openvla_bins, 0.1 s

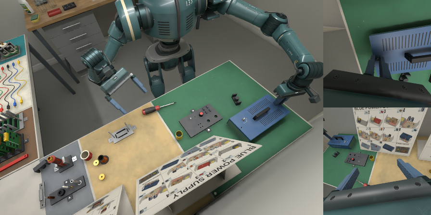R -108 -28 604, 66 70 26, -60 70 -37, 110. L 565 -26 741, 9 53 84, -98 18 -1, 14. Base. Camera 747, -9 -52 -85

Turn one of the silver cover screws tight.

128 128 128 128 128 128 255 128 128 128 124 103 89 32 128 128 128
